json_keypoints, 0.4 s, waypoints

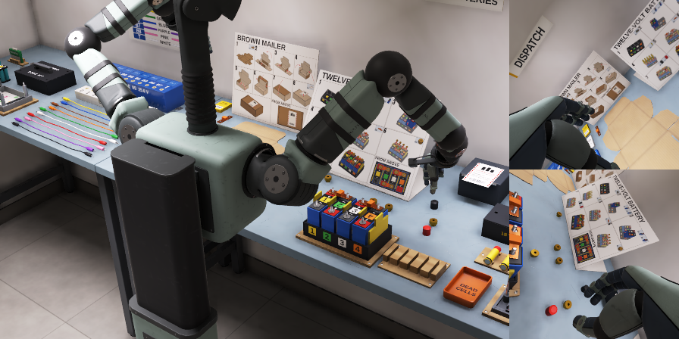R 475 -359 177, 1 1 -100, 81 59 1, 24, tips 12 21 104, 20 57 105, 5 58 105, -8 34 55. L 431 353 403, 0 0 -100, -100 0 0, 81, tips 13 10 103, 18 -89 104, 3 -89 105, -11 -90 102. Base. Camera -921 -942 1087, 67 55 -50, 61 -79 -6
{"right": {"points": [474.3, -360.9, 296.9, 457.1, -372.2, 176.6, 493.0, -346.2, 177.2], "thumb": [12.1, 20.8, 104.4], "index": [19.8, 57.5, 105.1], "middle": [5.1, 57.8, 105.3], "ring": [-8.2, 34.0, 55.4]}, "left": {"points": [431.3, 352.6, 523.1, 381.1, 353.1, 403.1, 481.7, 353.1, 403.2], "thumb": [12.6, 10.3, 103.3], "index": [17.7, -89.0, 104.3], "middle": [3.4, -89.5, 105.3], "ring": [-10.5, -90.1, 102.1]}, "base": [0.0, 0.0, 0.000]}

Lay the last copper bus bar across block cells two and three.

{"right": {"points": [477.4, -357.0, 296.8, 459.9, -368.8, 176.6, 495.8, -342.7, 177.0], "thumb": [12.1, 20.3, 104.4], "index": [19.7, 57.5, 105.1], "middle": [5.0, 57.5, 105.3], "ring": [-8.2, 34.0, 55.5]}, "left": {"points": [434.9, 357.2, 520.4, 384.5, 357.3, 400.5, 485.1, 357.3, 400.4]}, "base": [36.3, 52.5, 0.147]}
